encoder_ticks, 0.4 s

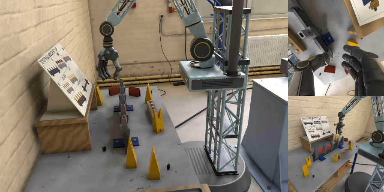R joints 10 20 15 119 -7 41 38, 611 25 204, 1 1 -100, 88 -48 1, 40, tips 0 -33 176, 30 30 178, 0 30 178, -30 30 178. Torso joints 462. Camera 425 1503 660, -1 -93 -37, -100 2 -4
2165,2279,2217,3397,1969,2516,2475,40,0,-33,176,30,30,178,0,30,178,-30,30,178,462

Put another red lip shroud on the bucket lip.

2225,2326,2155,3377,1979,2485,2477,41,0,-34,175,30,30,178,0,30,178,-30,31,178,462
